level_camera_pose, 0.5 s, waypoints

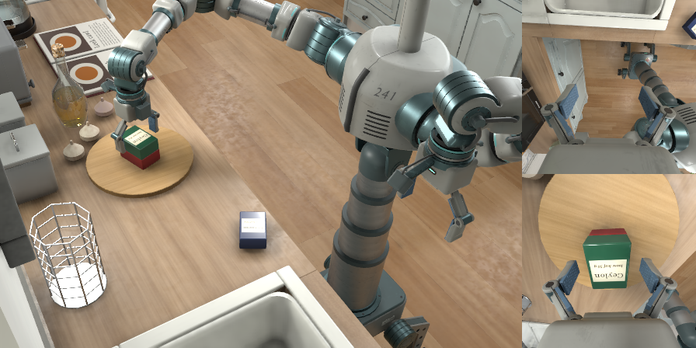R -276 925 1117, 0 100 0, 63 0 78, 96. L 284 659 627, 0 100 0, -52 0 85, 96. Base. Camera 995, 2 68 74, 100 -3 0
R431731529500600500563500578096 L571665407500600500448500585096 B500500500

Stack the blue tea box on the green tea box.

R442723520500600500573500568096
